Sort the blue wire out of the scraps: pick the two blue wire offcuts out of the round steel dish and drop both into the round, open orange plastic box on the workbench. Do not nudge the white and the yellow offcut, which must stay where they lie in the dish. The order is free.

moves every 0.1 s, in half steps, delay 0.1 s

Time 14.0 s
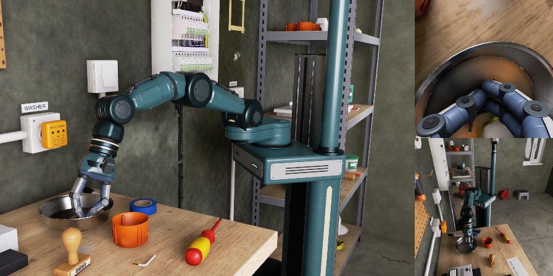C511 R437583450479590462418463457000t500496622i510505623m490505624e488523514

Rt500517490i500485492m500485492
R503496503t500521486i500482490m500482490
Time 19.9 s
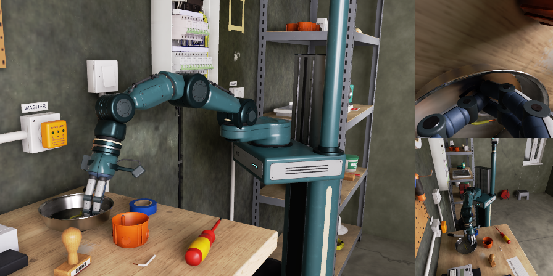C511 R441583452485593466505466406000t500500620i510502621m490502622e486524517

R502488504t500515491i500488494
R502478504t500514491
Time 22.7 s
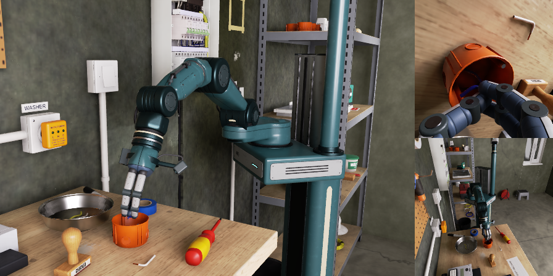C511 R463576437482588457503457410000t500499619i510502621m490502622e499514513

Ri500512503
Ri500507501
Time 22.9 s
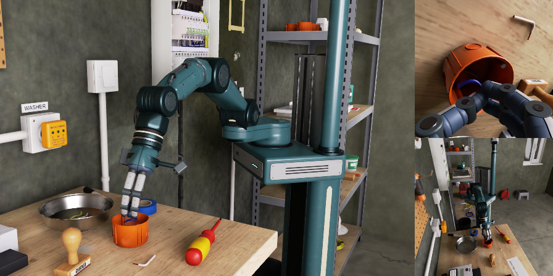C511 R463576438482588457503457410003t500491621i510509622m490508623e499514513

Rm500503500
Rt500499500
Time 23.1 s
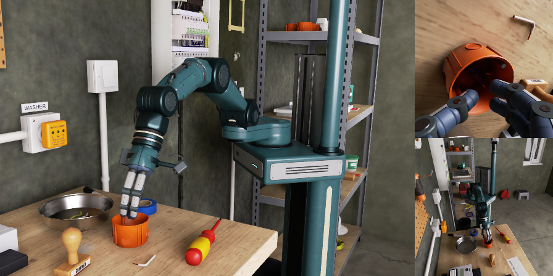C511 R463576438482588457503457410012t500487622i510513623m490512623e499514513

hold
hold
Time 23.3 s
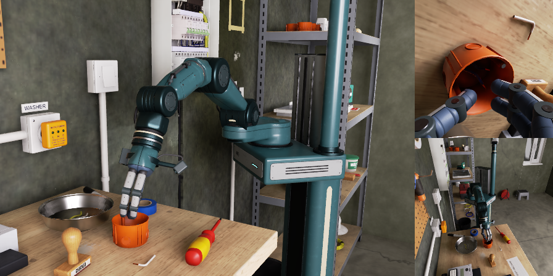C511 R463576438482588457503457410013t500486622i510513623m490513623e499514513

R504474505t500496500i500504500m500504500
R507448506t500487500i500512500m500513500
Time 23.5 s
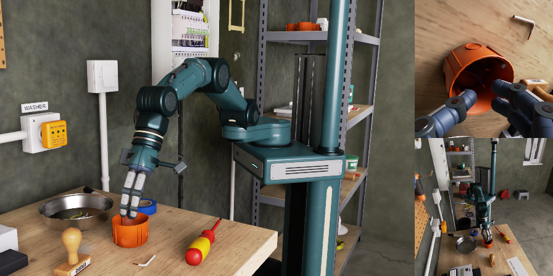C511 R463575438482589457503457410013t500486622i510513623m490513623e500513513

R514428511t500487500i500513500m500513500
R522418516
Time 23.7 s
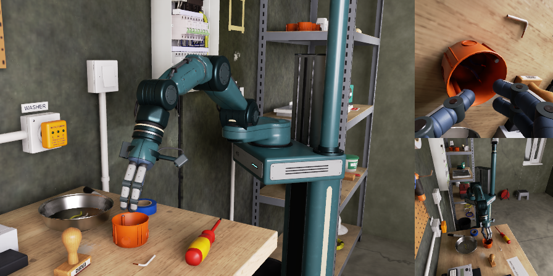C511 R464569438482588457503457410025t500480623i510519623m490519623e501510515

R529420522
R532432523
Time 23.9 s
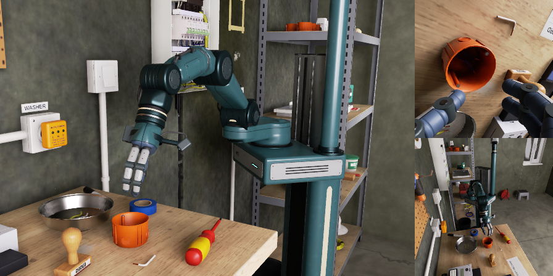C511 R466560440482588457503457410037t500474622i510525623m490525623e503506517

R527452521m500501500
R521468517
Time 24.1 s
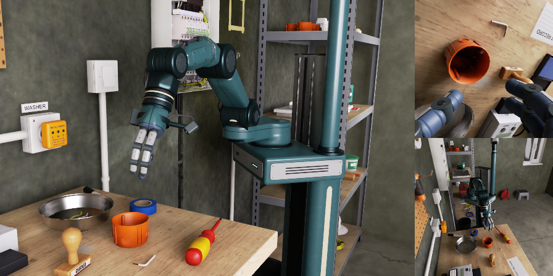C511 R469553442482588457503457410039t500473622i510527623m490526623e505503519

R511482510
hold
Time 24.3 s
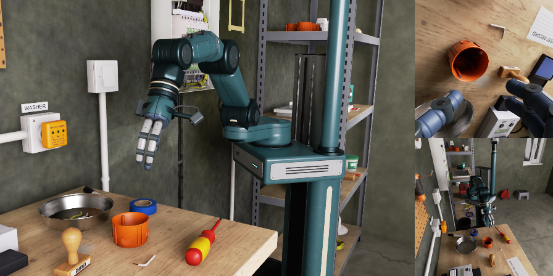C511 R471551443482588457503457410039t500473622i510527623m490526623e506502521

hold
hold
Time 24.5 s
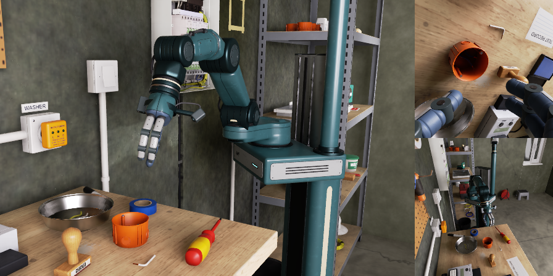C511 R471551443482588457503457410039t500473622i510527623m490526623e506502521

hold
hold
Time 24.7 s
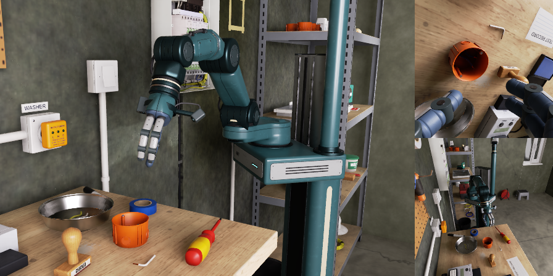C511 R471551443482588457503457410039t500473622i510527623m490526623e506502521

hold
hold
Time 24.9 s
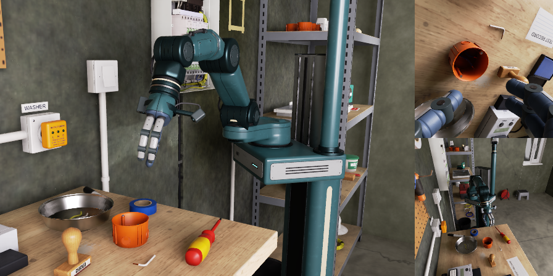C511 R471551443482588457503457410039t500473622i510527623m490526623e506502521

hold
hold
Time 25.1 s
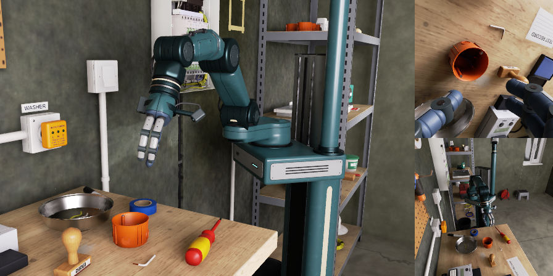C511 R471551443482588457503457410039t500473622i510527623m490526623e506502521

done
